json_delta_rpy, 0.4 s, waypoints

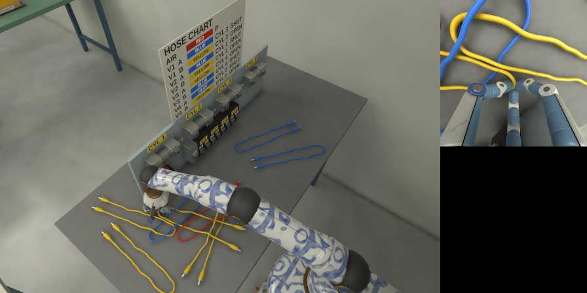R 687 140 11, 9 1 -100, 99 9 9, 4, tips 0 -10 142, 9 6 143, -8 4 143. Base. Camera 190 383 1042, 38 -48 -79, -78 -62 0

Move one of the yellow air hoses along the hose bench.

{"arm": {"position": {"x": 0.9, "y": 0.2, "z": 7.1}, "rotation": {"roll": -0.1, "pitch": 0.0, "yaw": 0.0}, "grip": 0.07, "thumb": {"thumb_x": 0.0, "thumb_y": 16.1, "thumb_z": -8.9}, "index": {"index_x": -22.7, "index_y": -14.2, "index_z": -17.8}, "middle": {"middle_x": 21.6, "middle_y": -12.7, "middle_z": -17.0}}, "base": {"forward": 0.0, "left": 0.1, "turn_left": 0.0}}
